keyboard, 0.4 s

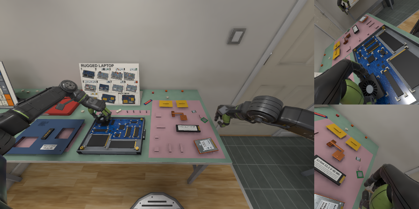R 303 414 325, 0 100 0, 1 0 100, 5, tips 19 37 107, 15 70 129, 6 44 74, -10 40 67, -23 38 60. L -325 474 405, 0 100 -1, -100 0 1, 40, tips 16 -20 125, 23 -75 125, 6 -76 125, -10 -43 56, -22 -42 51. Base. Head 0 42. Camera 1323, 0 67 74, 100 0 0

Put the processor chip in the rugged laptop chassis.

R> z65 thumb -2 -25 2 index 0 14 -3 little 1 1 0 L> x15 thumb -1 0 0
